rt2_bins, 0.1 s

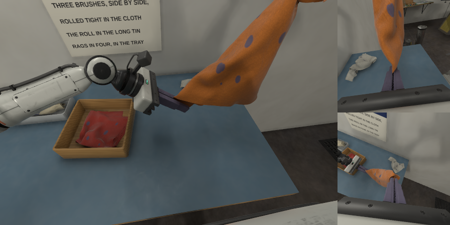R 405 -299 468, 50 3 -86, 20 -98 8, 3. L 456 -118 164, -2 -79 -61, -100 3 0, 2. Base. Head -10 50. Camera 146 -14 520, 63 -11 -76, -18 -98 0

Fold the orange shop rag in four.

0 128 125 123 125 130 138 247 126 134 130 134 128 129 248 128 128 128 128 128
